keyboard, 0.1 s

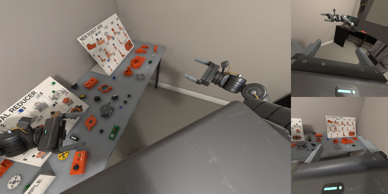R 258 395 475, -77 6 63, 59 -31 75, 110. L -240 398 137, 97 7 25, 25 1 -97, 110. Base. Camera 715, 0 82 57, 100 0 0

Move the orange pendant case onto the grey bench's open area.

B 22 0 0.0
